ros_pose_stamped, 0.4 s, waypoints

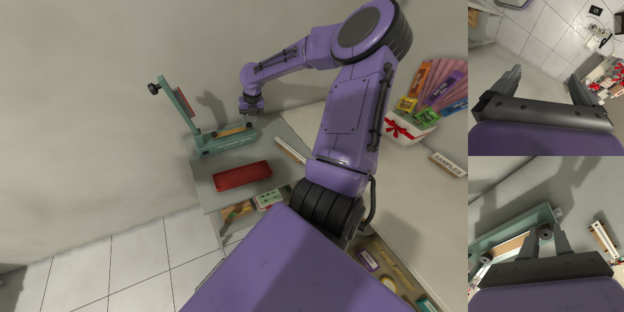R 453 -499 88, 0 -1 -100, -64 -77 0, 32. L 459 400 302, 0 0 -100, 0 100 0, 94. Head -45 52. Camera 103 -54 582, 43 -43 -79, -71 -71 0
right_pose: {position: {x: 0.4534, y: -0.4987, z: 0.0881}, orientation: {x: 0.939, y: -0.343, z: 0.001, w: 0.002}}
right_gripper: {position: 0.0316}
left_pose: {position: {x: 0.4593, y: 0.4003, z: 0.3021}, orientation: {x: 0.000, y: 1.000, z: 0.000, w: 0.000}}
left_gripper: {position: 0.0940}
head: {pan: -0.786, tilt: 0.909}

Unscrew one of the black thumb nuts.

right_pose: {position: {x: 0.4533, y: -0.4975, z: 0.0875}, orientation: {x: 0.616, y: -0.788, z: 0.000, w: 0.002}}
right_gripper: {position: 0.0314}
left_pose: {position: {x: 0.4594, y: 0.4010, z: 0.3017}, orientation: {x: 0.000, y: 1.000, z: 0.000, w: 0.000}}
head: {pan: -0.784, tilt: 0.909}
